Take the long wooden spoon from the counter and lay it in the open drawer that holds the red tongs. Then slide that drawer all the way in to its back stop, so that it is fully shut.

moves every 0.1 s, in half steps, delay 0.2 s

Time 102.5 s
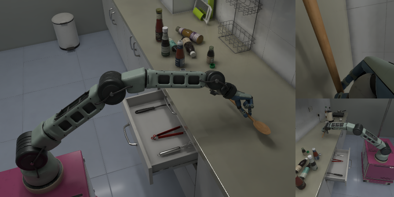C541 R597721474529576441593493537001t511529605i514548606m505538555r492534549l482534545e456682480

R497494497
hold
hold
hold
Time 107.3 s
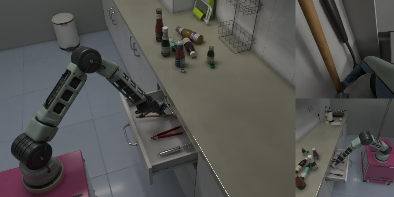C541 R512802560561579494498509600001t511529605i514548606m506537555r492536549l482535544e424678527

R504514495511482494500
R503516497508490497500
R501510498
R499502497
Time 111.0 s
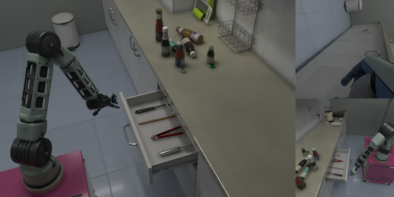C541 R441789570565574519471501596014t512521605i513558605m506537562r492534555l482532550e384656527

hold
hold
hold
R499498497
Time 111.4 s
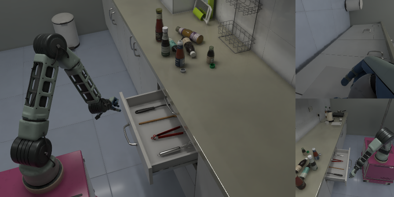C541 R443794571565573520471500596014t512521605i513558605m506537562r492534555l482532550e387661532

hold
R503498499
R515496505
R531496510
R547498513
R560498517
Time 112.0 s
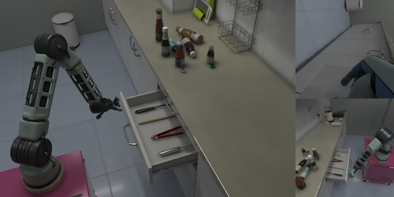C541 R445794572565573520471500596014t512521605i513558605m506537562r492534555l482532550e387661532

R580496522
R596498527t498500500
R603498530t497500500
R603498530
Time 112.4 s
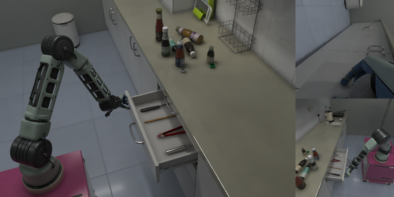C541 R459794576565573520470500595014t514521605i513557605m506537562r492534555l482532550e394664532

R604498528i499501501e553532505
R601496529t497500500
R601496529
R597498528i499502500
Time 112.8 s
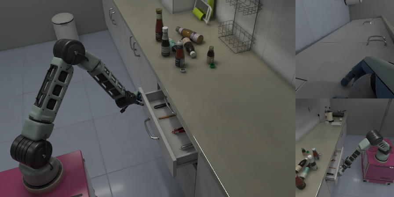C541 R480794583565573520470500596014t514521605i513557605m506537562r492534555l482532550e406670532

R584498523t497500500
R569496519
R551496515
R539496511
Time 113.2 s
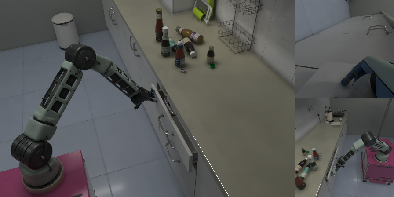C541 R499794589565573520471500596014t513521605i512558605m506537562r492534555l482532550e417677532

R529496509
R522496504i501499500
Rt501500500
R504496500i500499500
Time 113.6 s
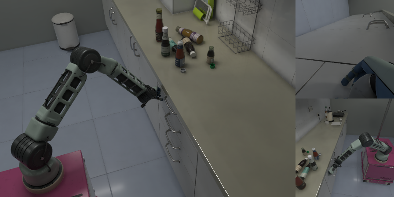C541 R507794591565573520471500596014t511521605i512559605m506537562r492534555l482532550e422681531

Rt500499500
Rt499499500
R499498497t499498500i500502500
R484496492
R462494487t499495500i500505500
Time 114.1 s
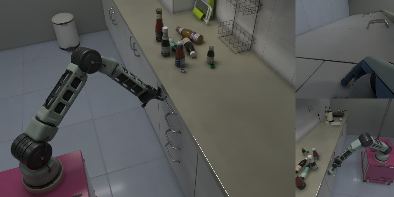C541 R508794591565573520470500596014t513521604i513558605m506537562r492534555l482532550e423681531

R439488480
R425478476
R419468476t500496500i500504500
R423462475
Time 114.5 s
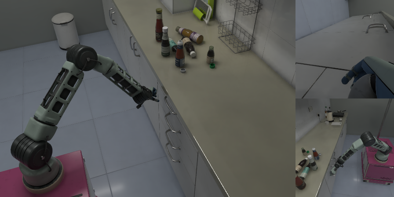C541 R498793588565573520471500596020t512517605i513562605m506537562r492534555l482532550e418677531

R439466479t501495500i500504500
R455474483
R476484491t500498500
hold
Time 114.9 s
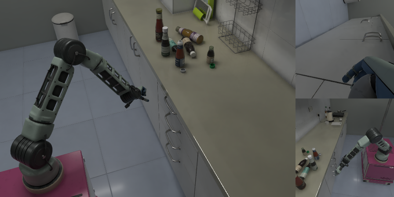C541 R484786584565573520471500596027t513512605i513566605m506537562r492534555l482532550e408667528

hold
hold
hold
hold
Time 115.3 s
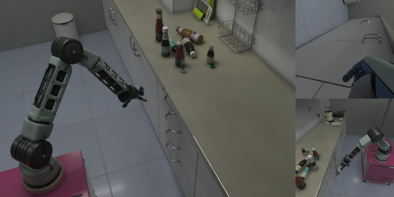C541 R482785583565573520471500596028t513511605i513567605m506537562r492534555l482532550e406665527

hold
hold
hold
hold
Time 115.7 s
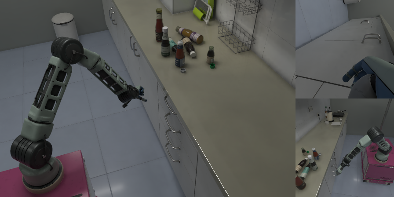C541 R482785583565573520471500596028t513511605i513567605m506537562r492534555l482532550e406665527

hold
hold
hold
hold
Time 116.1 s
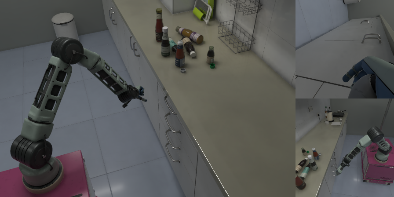C541 R482785583565573520471500596028t513511605i513567605m506537562r492534555l482532550e406665527

done
